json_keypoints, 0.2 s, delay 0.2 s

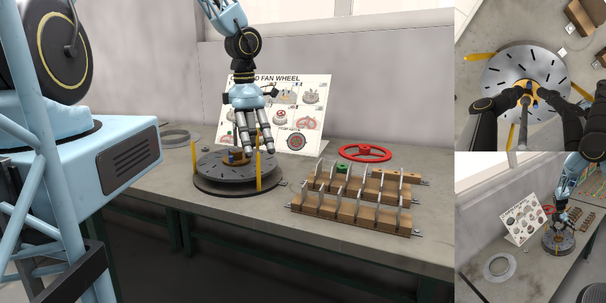R 580 -157 113, -1 -1 -100, -86 -51 1, 24, tips 0 -25 176, 30 123 158, 0 23 178, -30 121 160. Base. Camera -235 -378 400, 88 31 -35, 31 -95 -6
{"arm": {"points": [580.5, -155.8, 232.7, 598.6, -145.5, 112.5, 560.7, -168.1, 113.0], "thumb": [0.0, -24.8, 175.7], "index": [30.3, 123.5, 158.1], "middle": [0.0, 22.7, 177.9], "ring": [-30.3, 121.5, 160.0]}, "base": [0.0, 0.0, 0.000]}

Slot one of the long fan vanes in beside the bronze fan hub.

{"arm": {"points": [567.3, -224.3, 275.8, 585.2, -213.1, 155.6, 548.3, -237.7, 156.0], "thumb": [0.0, -25.4, 175.6], "index": [30.3, 124.6, 157.0], "middle": [0.0, 22.7, 177.8], "ring": [-30.3, 125.5, 156.0]}, "base": [0.1, 0.0, 0.000]}
